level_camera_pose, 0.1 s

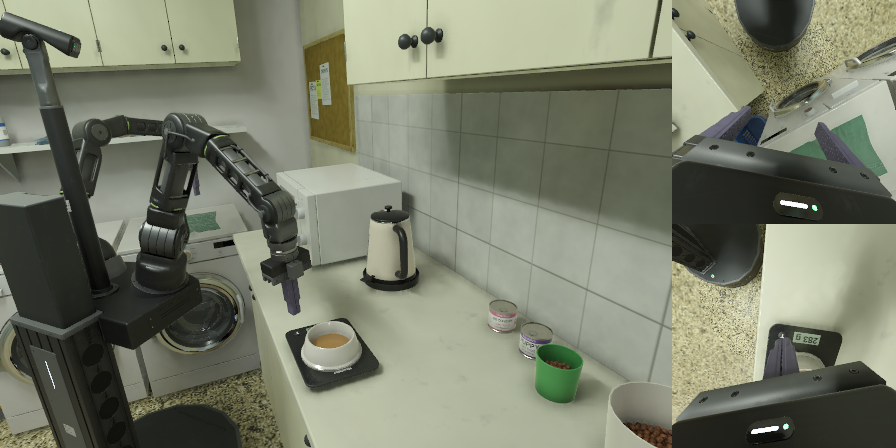R -133 501 854, 5 100 5, 74 -7 67, 0. L -667 377 1658, 0 100 0, -91 0 41, 110. Camera 592, -2 32 95, 100 6 0
R467625464505600505574493567000 L333594665500600500409500541110

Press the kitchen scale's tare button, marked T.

R467629464505600505574493567005
